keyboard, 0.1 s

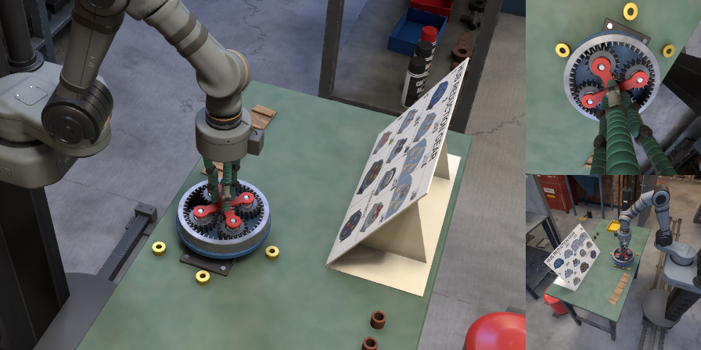R -41 1036 1004, 0 100 0, -74 0 -67, 20. Base. Camera 1135, 2 70 72, 100 -3 0

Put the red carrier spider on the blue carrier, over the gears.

> f2 x7
